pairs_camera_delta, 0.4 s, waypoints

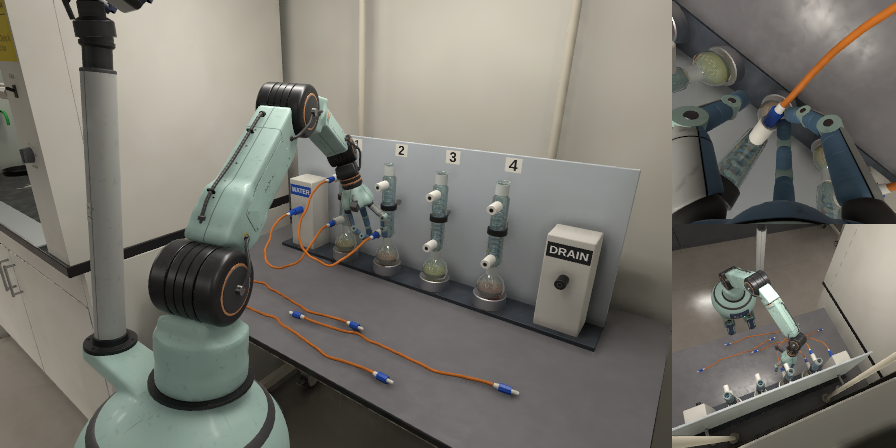R 95 30 1264, 32 90 29, -77 7 64, 31, tips 0 -51 146, 8 5 147, -9 5 146. Base. Camera 629, -1 -94 -35

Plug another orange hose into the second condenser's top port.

position x=-9 y=-8 z=-7 rotation rx=+0.4 ry=+0.2 rz=+0.4 grip=+1 thumb thumb_x=+0 thumb_y=+1 thumb_z=+0 index index_x=+0 index_y=+0 index_z=+0 middle middle_x=+0 middle_y=+0 middle_z=+0 | base forward=+0 left=+0 turn_left=+0.0
